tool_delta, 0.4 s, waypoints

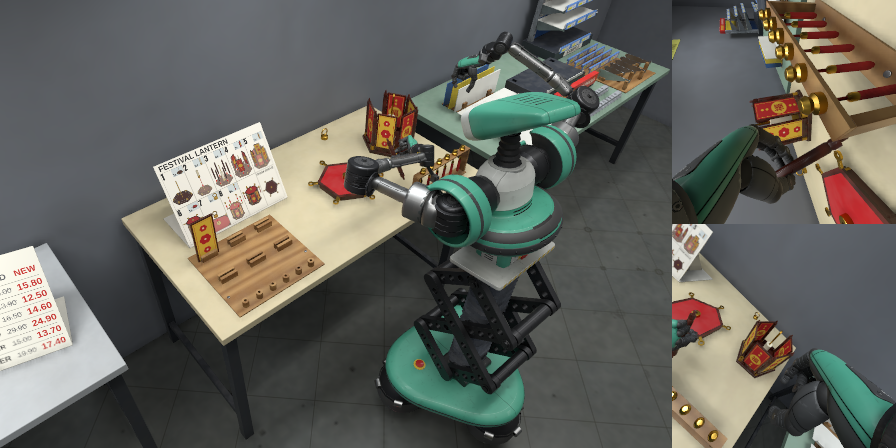R 492 968 1744, 0 100 -1, -78 0 62, 22, tips 15 21 124, 15 72 126, 6 44 75, -10 40 66, -21 39 59. L 256 1176 1592, -71 58 41, -50 0 -87, 12, tips 15 -34 124, 24 -61 125, 6 -61 125, -10 -43 56, -22 -42 51. Base. Camera 1323, 2 69 72, 100 -3 0

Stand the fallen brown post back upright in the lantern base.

R542515504500500491499t500500500i500500500m500500500r500500500l501500499 L488493492524478514488t500490497i498505498m500505498r500500500l501501501 B500500500
